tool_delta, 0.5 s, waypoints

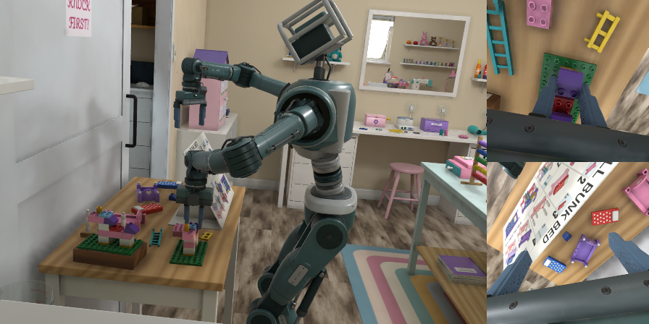R -177 303 1743, 1 100 0, -66 1 -75, 110. L -115 565 1405, 0 100 -1, 100 0 -4, 30. Base. Camera 638, 2 24 97, 100 -8 0

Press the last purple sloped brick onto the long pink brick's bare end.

R500500500500500500500 L500501510500500500470 B500500500
